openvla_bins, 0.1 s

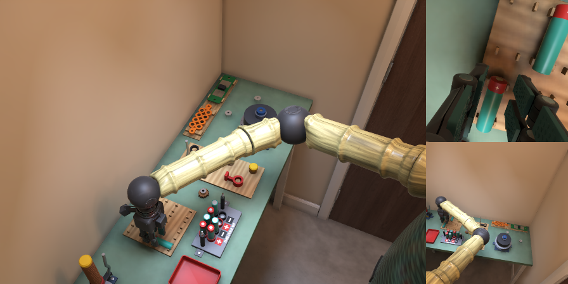R -181 284 1264, 1 65 76, 43 -69 59, 31. Base. Camera 1195, 0 -65 -76

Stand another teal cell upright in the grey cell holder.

128 131 131 128 128 128 70 128 128 128
